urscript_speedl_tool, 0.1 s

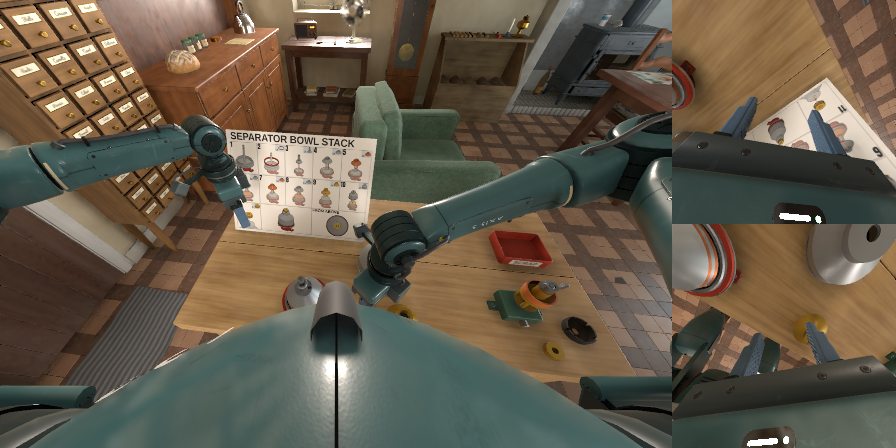R 84 459 185, 0 100 0, 76 0 65, 59. L -246 423 392, 0 100 0, -53 0 85, 72. Base. Head 0 50. Camera 575, 0 77 64, 100 0 0

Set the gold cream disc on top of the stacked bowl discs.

speedl(in_tool([-0.132, 0.158, 0.085, 0.04, 0.04, 0.99]), a=5) # right
rq_move(118) # right
speedl(in_tool([0.000, 0.000, 0.000, 0.00, 0.00, 0.00]), a=5) # left
rq_move(88) # left
set_base([0.000, 0.000, 0.00])
set_head([0.00, 0.00])
